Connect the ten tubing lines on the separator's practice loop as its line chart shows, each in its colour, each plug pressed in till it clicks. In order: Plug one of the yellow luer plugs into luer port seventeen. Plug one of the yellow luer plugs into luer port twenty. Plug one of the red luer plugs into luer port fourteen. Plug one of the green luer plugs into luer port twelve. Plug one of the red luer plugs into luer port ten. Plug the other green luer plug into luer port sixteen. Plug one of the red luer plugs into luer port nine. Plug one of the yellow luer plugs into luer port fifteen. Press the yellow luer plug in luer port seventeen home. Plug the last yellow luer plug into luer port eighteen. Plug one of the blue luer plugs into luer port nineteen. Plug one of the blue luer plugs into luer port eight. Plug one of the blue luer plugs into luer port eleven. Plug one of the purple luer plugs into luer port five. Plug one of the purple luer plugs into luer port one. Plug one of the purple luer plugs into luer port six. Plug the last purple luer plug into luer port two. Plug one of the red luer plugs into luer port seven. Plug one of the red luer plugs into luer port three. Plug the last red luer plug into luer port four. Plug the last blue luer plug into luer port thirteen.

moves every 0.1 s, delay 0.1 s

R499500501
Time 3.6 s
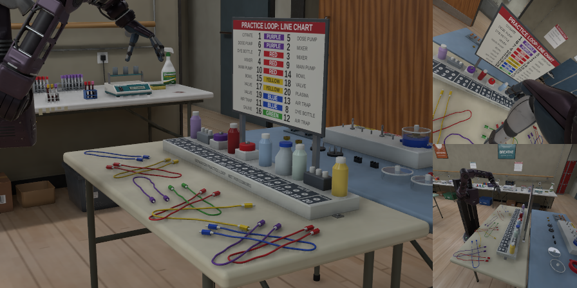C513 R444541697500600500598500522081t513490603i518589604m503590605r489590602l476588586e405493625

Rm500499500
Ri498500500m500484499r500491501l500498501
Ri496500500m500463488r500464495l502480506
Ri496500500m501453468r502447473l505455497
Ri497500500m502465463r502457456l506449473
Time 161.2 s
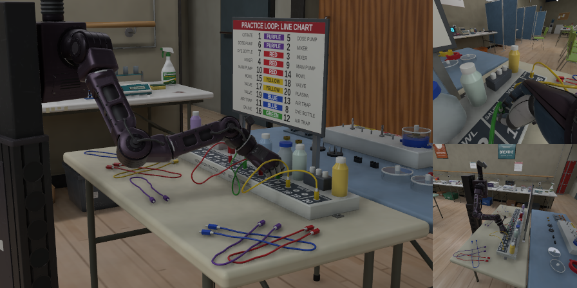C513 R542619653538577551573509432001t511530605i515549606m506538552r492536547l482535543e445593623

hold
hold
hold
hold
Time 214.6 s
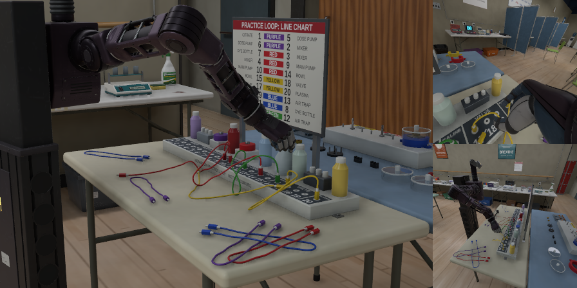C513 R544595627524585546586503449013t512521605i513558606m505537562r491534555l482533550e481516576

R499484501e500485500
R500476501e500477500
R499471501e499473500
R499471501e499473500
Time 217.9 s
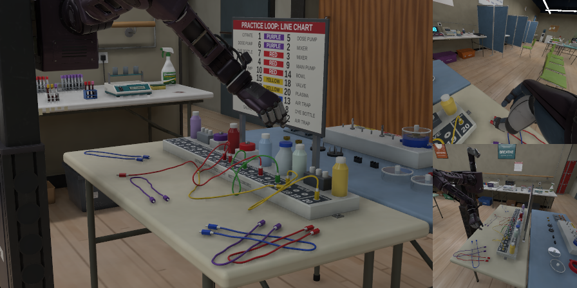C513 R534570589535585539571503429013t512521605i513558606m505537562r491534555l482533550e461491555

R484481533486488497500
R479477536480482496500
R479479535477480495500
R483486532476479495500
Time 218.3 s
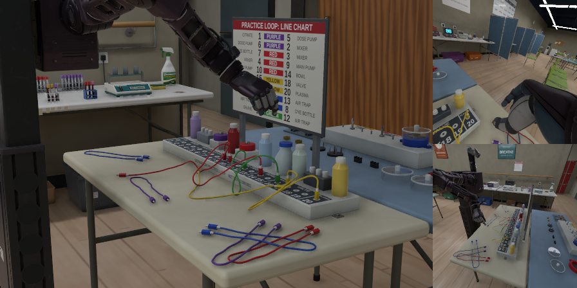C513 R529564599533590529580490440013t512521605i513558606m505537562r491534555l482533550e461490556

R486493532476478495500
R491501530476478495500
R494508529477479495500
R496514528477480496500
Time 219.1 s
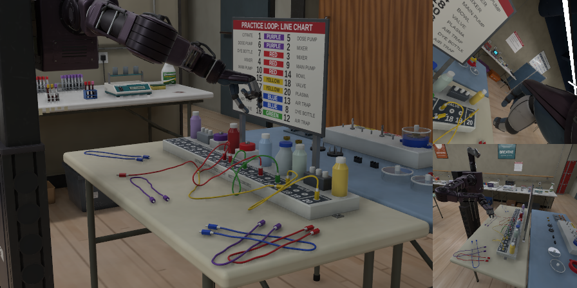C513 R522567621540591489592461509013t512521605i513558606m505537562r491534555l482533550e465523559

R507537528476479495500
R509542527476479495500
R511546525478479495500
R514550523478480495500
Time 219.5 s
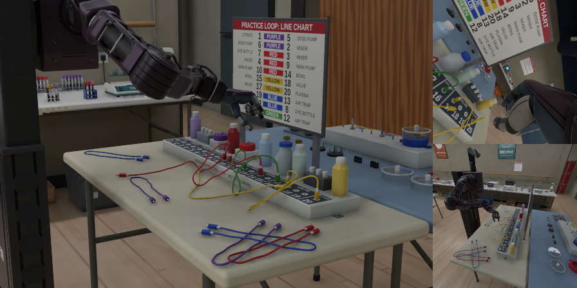C513 R525580631551582473581465546013t512521605i513557606m505537562r491534555l482533550e466541567

R515552521479481496500
R515553518480482496500
R514552515482483497500
R512546510486487498500e503516521
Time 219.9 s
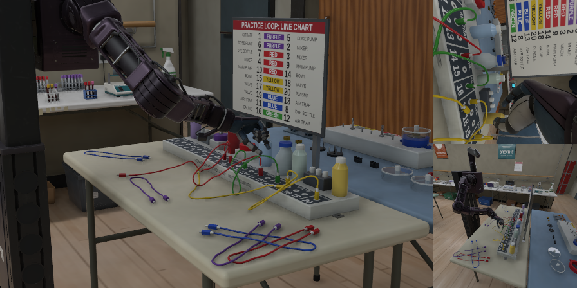C513 R532600639564569466564478574013t512521605i513557606m505537562r491534555l482533550e466552577

R509536505491492499500e502511517
R505523501496496499500e500507510
R502513499
hold
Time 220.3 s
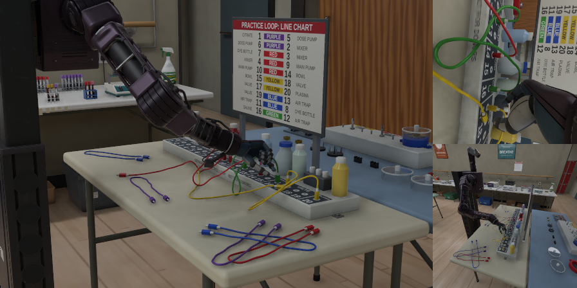C513 R536615642570562465553488584013t512521605i513557606m505537562r491534555l482533550e467558584

hold
hold
hold
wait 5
R503501498t500503499i500496499
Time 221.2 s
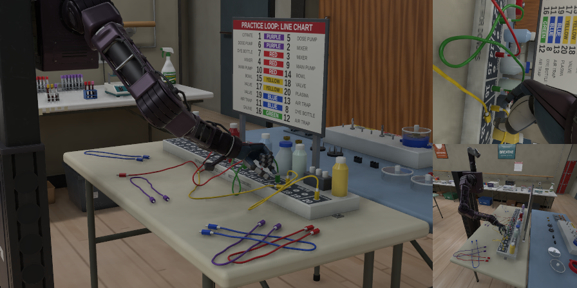C513 R536616642570562465553488584013t512521605i513557606m505537562r491534555l482533550e466558585

R508503496t501511497i501488496m500500499r500500499l500500498
R513506493t500504499i500495499m500499500r500499500l500500499
R514509493t501511497i502490497m500500498r500500499l500500498
R510514495500501501500t499495502i499506502m500500501r500500501l500500501
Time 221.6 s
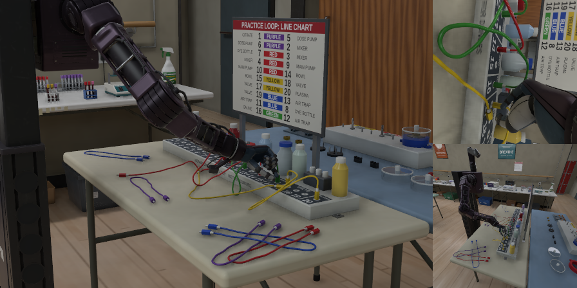C513 R540618640570562465553488584002t513528603i513550604m505536562r492534555l482533549e467558585

R505516498t500503500i500497500m499500500r500501500l501500500
R501513500t499493502i498507502m500500502r500500501l500500501
R500508500m500500501
Rt500495501i499505501
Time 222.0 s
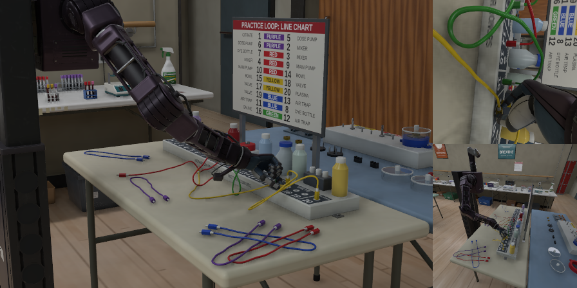C513 R542623638569563465554488584004t512527604i513551605m505536562r492534555l482533550e467561589

R499501500
Rt502496501i500501500
hold
Rt503496501
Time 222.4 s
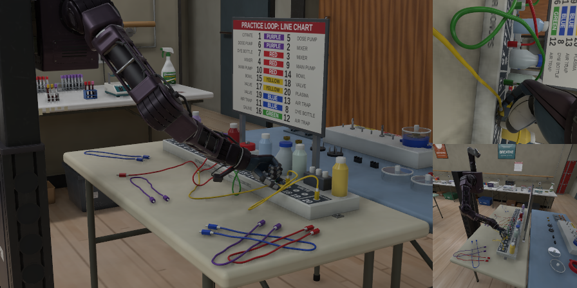C513 R542624639569563465553488584007t511526604i513554605m505537563r492534555l482533550e466561589

hold
Rt504496501
Rt502503500i500496500
hold
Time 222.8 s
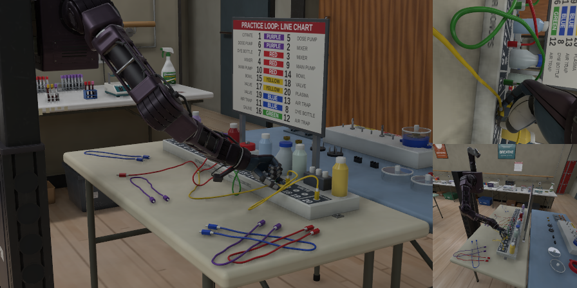C513 R542624639569563465553488584008t511525604i513554605m505537563r492534555l482533550e466561589

Rt502504500i501496500
Rt502504500i501495500
Rt502504500i499500500
Rt502504499i500496498
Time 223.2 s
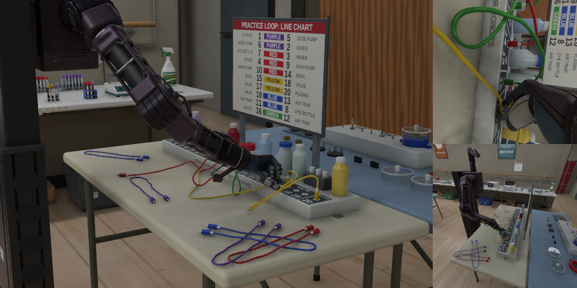C513 R542624638569563465554488584003t511528604i513551606m505537563r492534555l482533550e466561589

Rt503511496i502488495m500500498r500500498l501500498
Rt504517493i503482492m500500497
Rt504518493i503482493r500500497
Rt503511497i502488496m500500497l501500498
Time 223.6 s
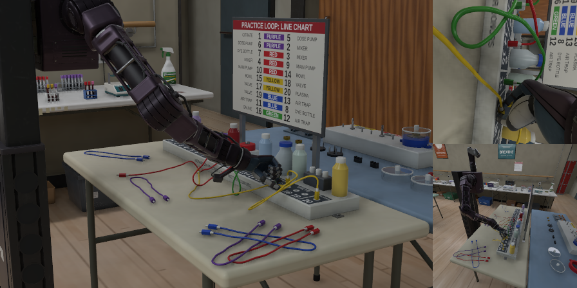C513 R542624638569563465554488584000t511530603i513549605m505537560r492534554l482533548e466561589

Rt502505499i501493498r500500498
Rm500500497r500500498l500500498
Rt503507498r500500498l500500498
Rm500500497r500500498
R497496499
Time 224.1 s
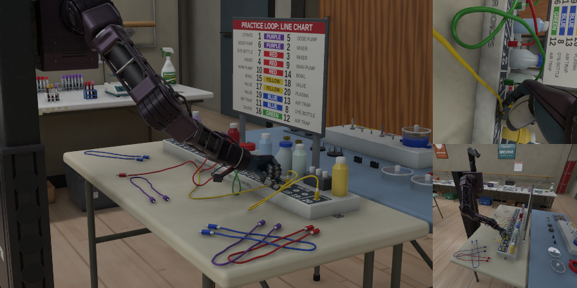C513 R542624638569563465554488584002t510529604i513549605m505537557r492534551l482533546e466561589

R492491497m500500498r500501498l500501499
R483481491m500500498l500501499
R472473485
R464472478500502500500i501492497m500501498r500501499l500501499
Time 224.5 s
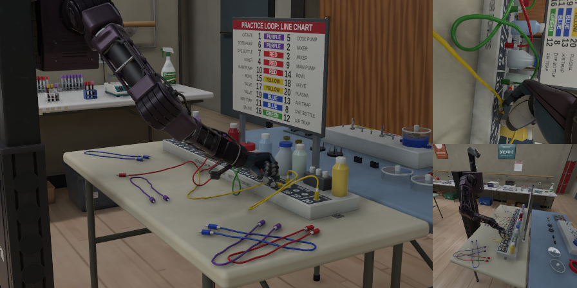C513 R539621637569563465554488584002t512529604i513549605m506537554r492534549l482534544e466559585

R459475473500505500500t502510497i502490497e489476464
R459482471500507501500t502512496i502488496l500501499e489476468
R460486468500507501500t502514495i502487495r499501499e489476471
R464490463500508501500t502516494i502485494
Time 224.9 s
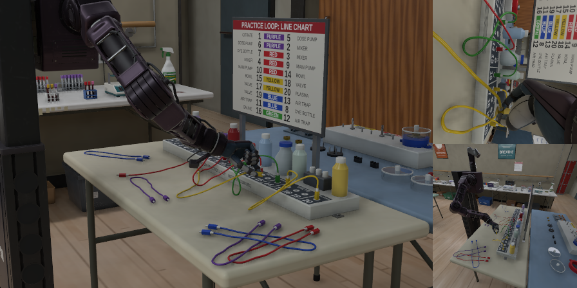C513 R524611627567564461558488581002t511529604i514549605m506538553r492535548l482535543e462550570

R467494458500508501500t503517493i503483492
R473497453499509501500i503483493
R478500451499509501500
R482501449499509501500
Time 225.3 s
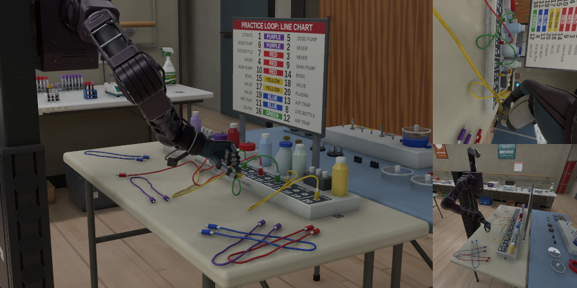C513 R511608610562565455566489574001t511530604i513548605m506538553r491536547l482535543e457540560

R484503448500508500500
R487504448500507500500
R489504450499506501500t503510497i502488495
R492504458499504501500t502505499i501493497
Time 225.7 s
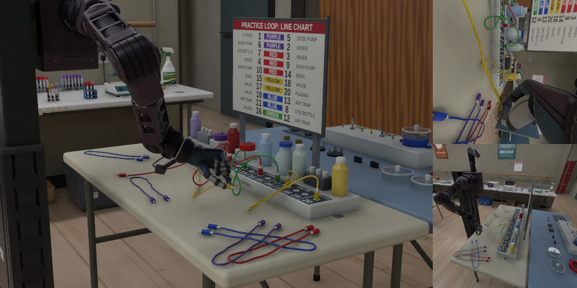C513 R504609589556565449574489567001t511530603i513549605m506538553r491536547l482535543e457529555

R494503467499503501500
R496502480i501493498
R498501490t502508498i501494498
R499501497
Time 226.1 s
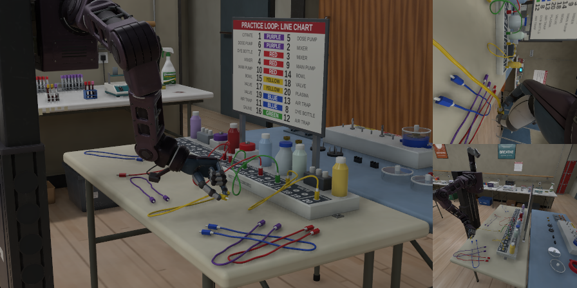C513 R502611575553565446576491564003t511528604i513549605m506538553r491536547l482535543e457522554

R500500500
Ri501492498
hold
hold
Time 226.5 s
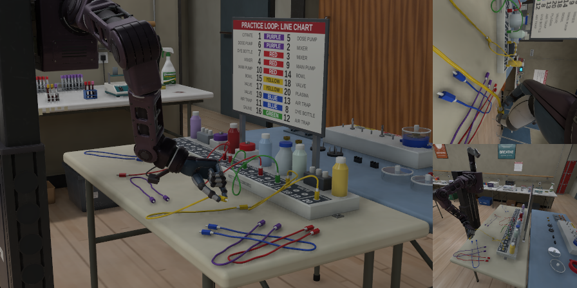C513 R502611574553565446577491564002t511529604i513549605m506538553r491536547l482535543e457522554

hold
hold
R500500502
hold
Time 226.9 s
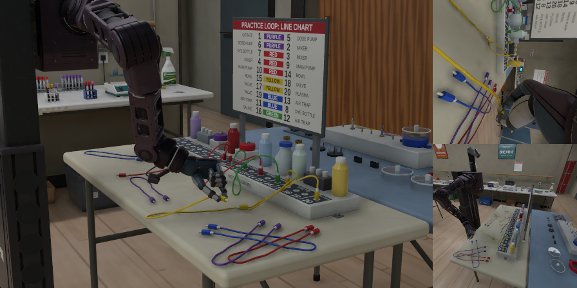C513 R502611574553565446577491564002t511529604i513549605m506538552r491536547l482535543e457522554

hold
R500499501
hold
hold
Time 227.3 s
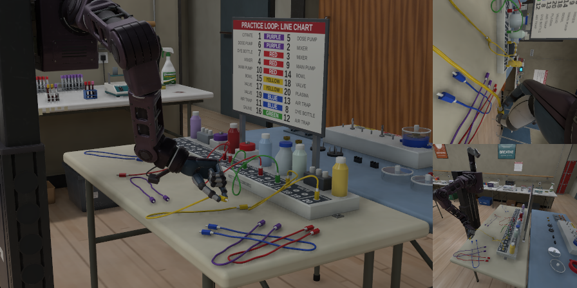C513 R502611574553565446577491564002t511529604i513549605m506538552r491536547l482535543e457523554

R501496505
R503492511501500499500
R508484523506499497500
R512478534513499495500
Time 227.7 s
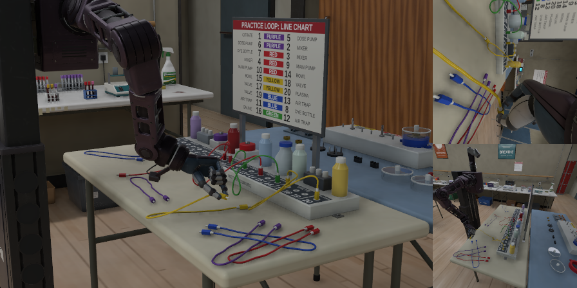C513 R502609576553565446577490564002t511529604i513549605m506538552r491536547l482535543e458522554

R515474543518499494500
R516474546521499494500
R516477546525502495500t500508498
R516481544528506496500t501510497i502490496
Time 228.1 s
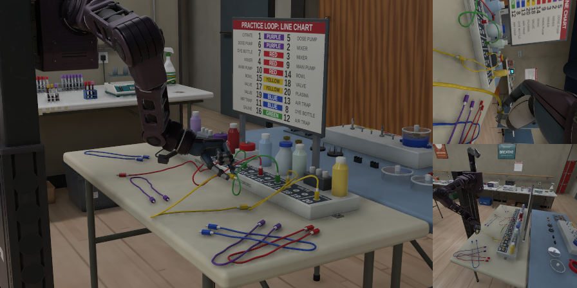C513 R508600591558571461575472560002t511529604i513549605m506538552r491536547l482535543e459520554

R515486542529509497500t501509497i502491496
R514488540529510498500t503511497i502489496
R514490539529511499500t503513496i501488496e498528509
R514492538529511499500t504515495i502487495e499530511
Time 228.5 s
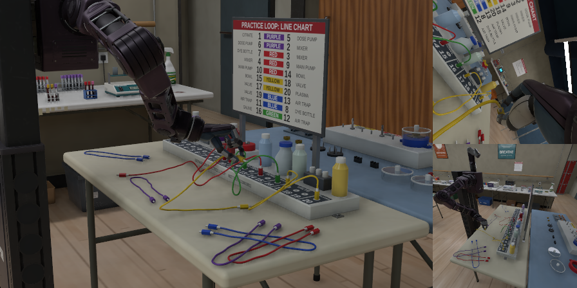C513 R514595609559579485578449536002t510529604i514548605m506538552r491536547l482535543e458528556

R514494538530511500500t504516494i502485494
R513496537530511501500t505518493i503483492
R513497535530511503500
R512499535529511503500
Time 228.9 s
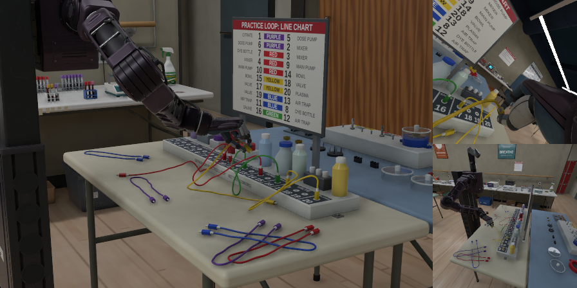C513 R519592624558581508581442501001t509530604i513548605m506538552r491536547l482535543e458541561

R512500534529511504500
R512502534529512505500
R512505534528513507500e500531531
R513508535526513509500
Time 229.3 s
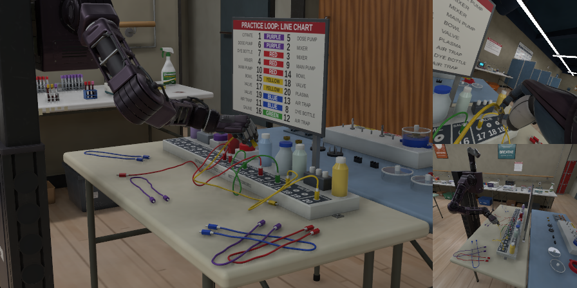C513 R524592638556577531582454467000t509530604i515548605m506538552r491536547l482535543e456555571

R514515535522514514500t507517493
R514522534518514518500
R514533530513512517500
R513541524510509513500t508517493i501484493e504515538
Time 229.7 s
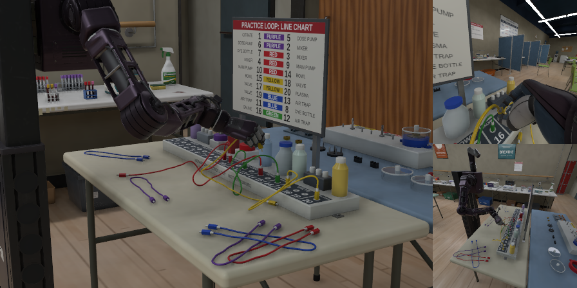C513 R530598652550574545578483440000t509530603i515548605m506538552r491536547l482535543e457566587

R509540515506505508500e502510528
R506534508e500507519
R503522503e499504510
R501512502
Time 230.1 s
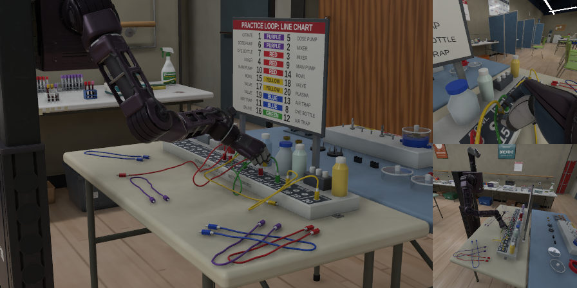C513 R534613660544576548574499433001t511530604i513548605m506538552r491536547l482535543e458571599

Rt505515495i503487495
Rt504509497i501492497
Rt503507498i500494498
hold
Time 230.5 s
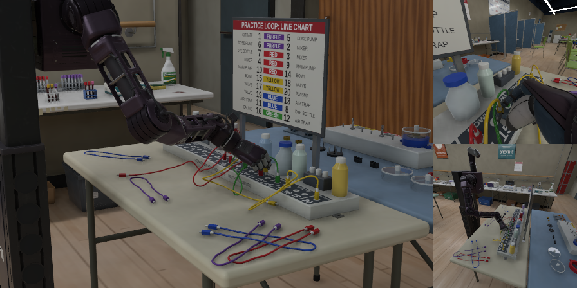C513 R534616660544576548574499433001t513529604i515549605m506538552r491536547l482535543e458572601

R500500500500501500500
hold
hold
R499499500
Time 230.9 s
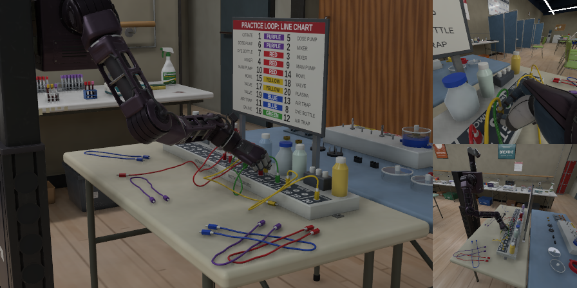C513 R534616660545576548574499433002t513529604i513549605m506538552r491536547l482535543e458572601

hold
hold
R500501503500500499500
R502502506
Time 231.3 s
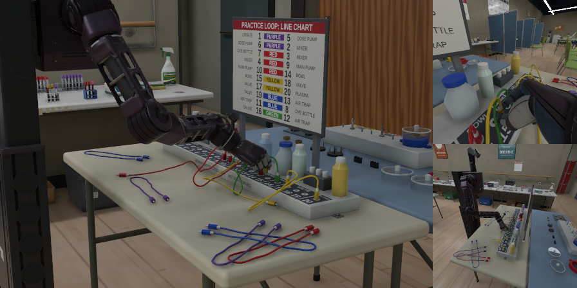C513 R534616660545576548574499432002t513529604i513549605m506538552r491536547l482535543e458572601

R503504509499500498500t501507498i501492497
R504504510499500497500
R502505508
R501504505
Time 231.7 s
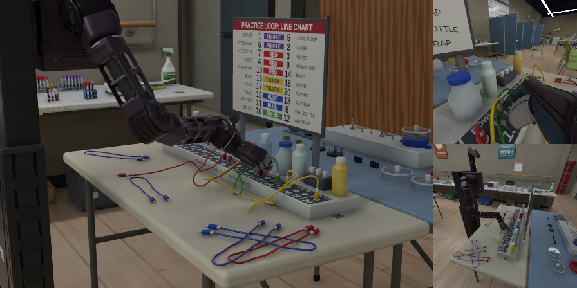C513 R536618662547575547574497433002t512529604i513549605m506538552r491536547l482535543e458573605

R500503503
hold
hold
hold
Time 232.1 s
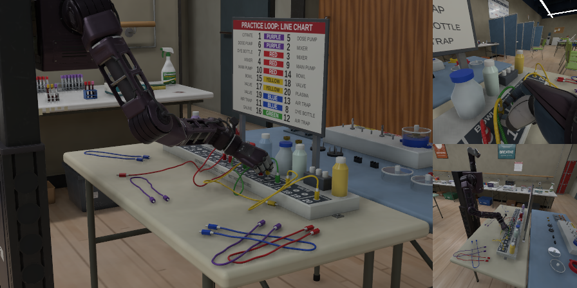C513 R536619664547574547574496432002t512529604i513549605m506538552r491536547l482535543e458573606

hold
hold
R499500499
hold
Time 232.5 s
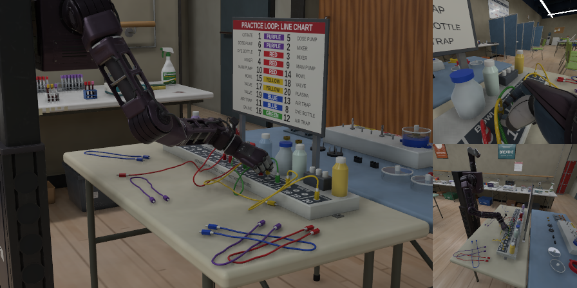C513 R536619664547574547574496432002t512529604i513549605m506538552r491536547l482535543e458573606

hold
hold
hold
hold
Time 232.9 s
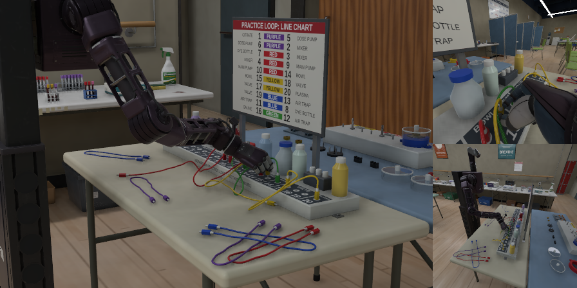C513 R536619663547574547574496432002t512529604i513549605m506538552r491536547l482535543e458573606

hold
hold
hold
hold
